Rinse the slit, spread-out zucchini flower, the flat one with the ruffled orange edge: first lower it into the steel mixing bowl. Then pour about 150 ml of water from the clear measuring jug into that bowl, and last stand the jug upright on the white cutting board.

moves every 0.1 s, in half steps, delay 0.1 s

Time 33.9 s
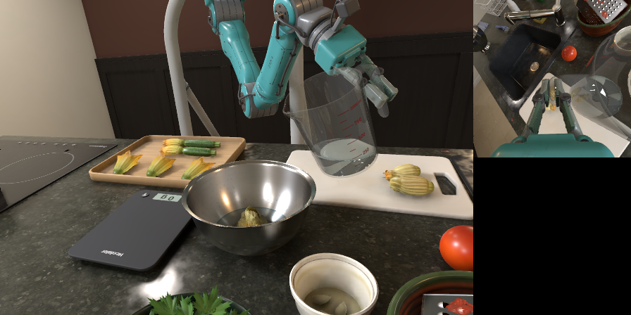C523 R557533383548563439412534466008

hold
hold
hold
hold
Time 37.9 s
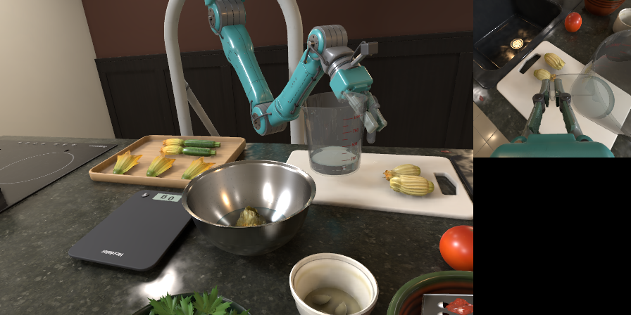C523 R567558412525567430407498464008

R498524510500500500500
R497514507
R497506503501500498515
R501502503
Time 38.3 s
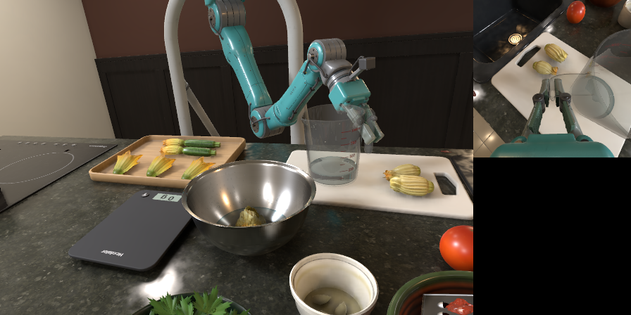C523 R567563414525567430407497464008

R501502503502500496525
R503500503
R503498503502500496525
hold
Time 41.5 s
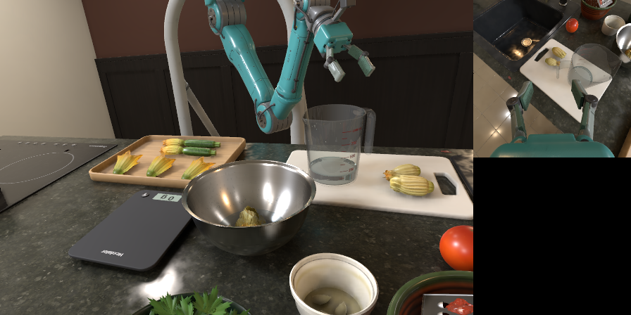C523 R563533436526567430407500464070

hold
hold
hold
hold
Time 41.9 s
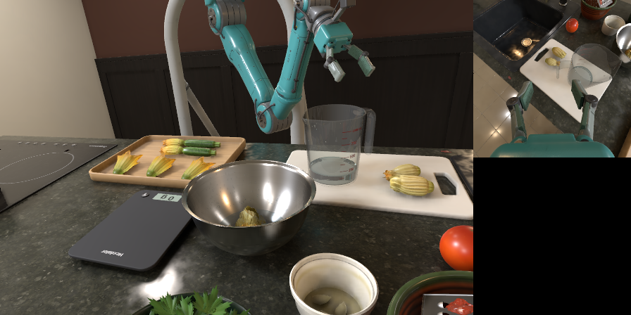C523 R563533436526567430407500464070

hold
hold
hold
hold
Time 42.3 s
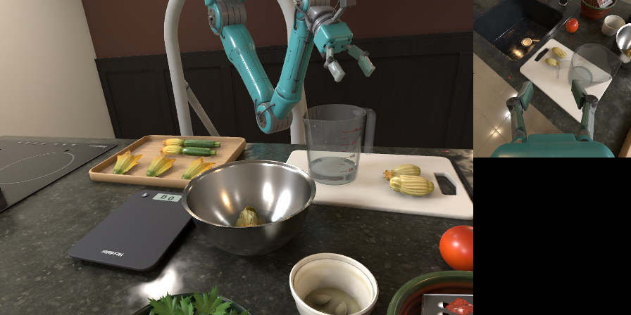C523 R563533436526567430407500464070

hold
hold
hold
hold
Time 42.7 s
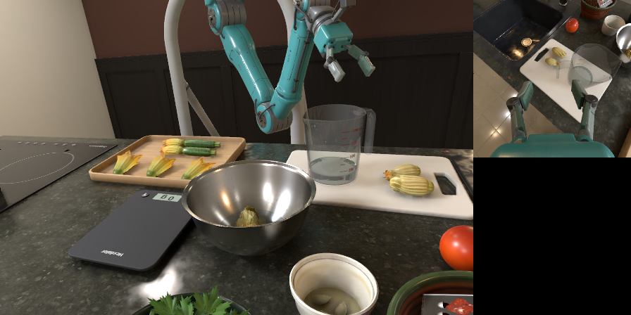C523 R563533436526567430407500464070

done
